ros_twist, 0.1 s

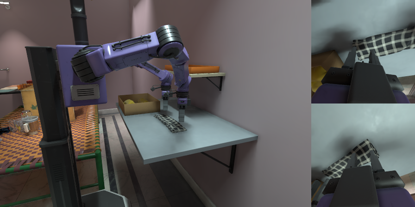R 524 -131 866, -1 0 -100, -46 -89 0, 41. L 527 86 866, -1 -1 -100, -46 -89 1, 41. Base. Camera 65 -902 1191, 35 90 -26, 93 -37 -1

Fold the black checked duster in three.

right_twist: {linear: {x: -0.006, y: 0.016, z: -0.019}, angular: {x: 0.00, y: 0.00, z: -0.75}}
right_gripper: {position: 0.038}
left_twist: {linear: {x: -0.005, y: -0.016, z: -0.014}, angular: {x: -0.01, y: 0.00, z: -0.74}}
left_gripper: {position: 0.038}
cmd_vel: {linear: {x: 0.000, y: 0.000}, angular: {z: 0.00}}
